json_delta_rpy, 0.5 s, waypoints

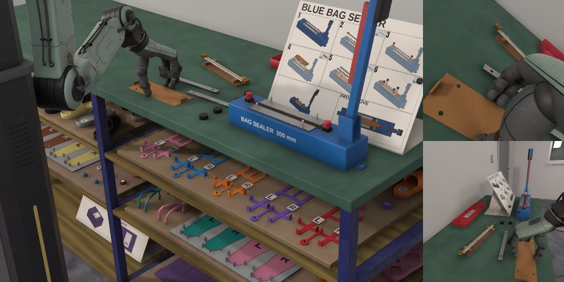R 455 163 19, 0 0 -100, 100 0 0, 57, tips 19 19 148, 31 95 150, 8 95 150, -13 50 77. Base. Camera -673 -1318 795, 59 66 -46, 73 -68 -5

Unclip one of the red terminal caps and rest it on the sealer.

{"arm": {"position": {"x": 0.0, "y": 0.0, "z": 12.0}, "rotation": {"roll": 0.0, "pitch": 0.1, "yaw": 0.0}, "grip": 0.54, "thumb": {"thumb_x": 0.4, "thumb_y": -3.6, "thumb_z": 0.0}, "index": {"index_x": 0.0, "index_y": 1.9, "index_z": 0.0}, "middle": {"middle_x": 0.0, "middle_y": 2.3, "middle_z": 0.1}, "ring": {"ring_x": 0.0, "ring_y": -1.3, "ring_z": 3.4}}, "base": {"forward": 0.1, "left": 0.0, "turn_left": 0.0}}
